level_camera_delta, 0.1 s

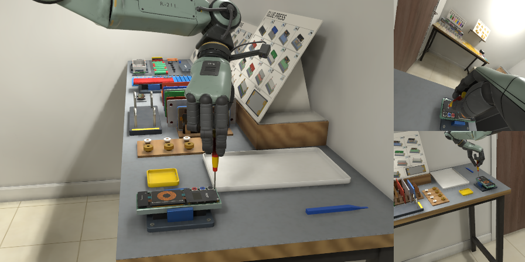R 35 290 702, -3 99 -11, -20 -11 -97, 1, tips 22 44 149, 32 67 150, 8 63 150, -13 50 71. Base. Camera 425, 0 35 94, 100 0 0

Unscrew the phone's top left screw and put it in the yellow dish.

R500498500500500500499t500504499i499495498m500500500r500500500 B500500500
